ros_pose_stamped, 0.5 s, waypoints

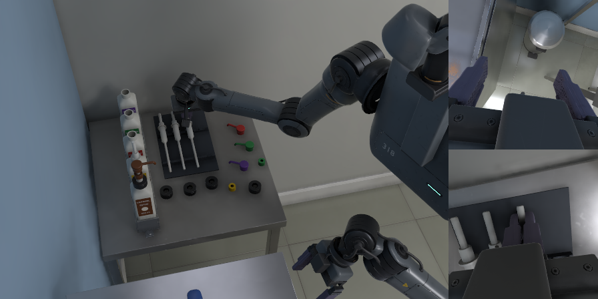R 203 -773 785, -12 -27 -95, -92 40 0, 7. L 350 -3 976, 47 -15 -87, -30 -96 0, 94. Base. Camera 864 371 2243, -36 -51 -78, -81 58 0
right_pose: {position: {x: 0.2032, y: -0.7729, z: 0.7846}, orientation: {x: 0.543, y: -0.826, z: 0.082, w: 0.126}}
right_gripper: {position: 0.0074}
left_pose: {position: {x: 0.3497, y: -0.0027, z: 0.9758}, orientation: {x: 0.956, y: -0.145, z: 0.254, w: 0.038}}
left_gripper: {position: 0.0940}
base: {forward: 0.0000, left: 0.0000, turn_left: 0.000}

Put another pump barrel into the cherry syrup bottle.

right_pose: {position: {x: 0.2567, y: -0.7459, z: 0.9453}, orientation: {x: 0.615, y: -0.703, z: 0.335, w: 0.119}}
right_gripper: {position: 0.0004}
left_pose: {position: {x: 0.3498, y: -0.0024, z: 0.9758}, orientation: {x: 0.956, y: -0.145, z: 0.254, w: 0.038}}
base: {forward: 0.0001, left: 0.0002, turn_left: 0.000}
